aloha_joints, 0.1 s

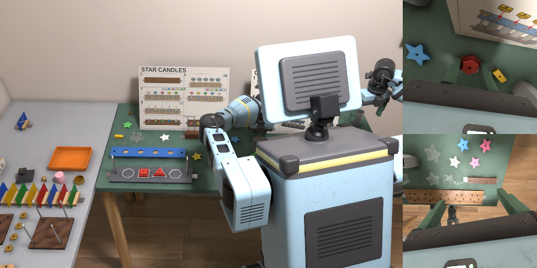R joints 137 80 -79 126 -70 111 -130, 351 -378 253, -1 0 -100, 0 -100 0, 110. L joints 111 4 -94 70 84 -84 49, 546 -23 17, 0 1 -100, -31 -95 -1, 39. Torso joints 380. Base. Camera -543 535 1164, 70 -19 -68, -24 -97 1
[1.940, 0.067, -1.636, 1.229, 1.463, -1.462, 0.859, 0.35, 2.393, 1.404, -1.386, 2.198, -1.214, 1.941, -2.274, 1.00, 0.380, 0.000, 0.000, 0.000]

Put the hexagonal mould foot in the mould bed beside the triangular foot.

[1.948, 0.072, -1.629, 1.239, 1.467, -1.471, 0.862, 0.00, 2.393, 1.404, -1.386, 2.198, -1.214, 1.941, -2.274, 1.00, 0.380, 0.000, 0.000, 0.000]
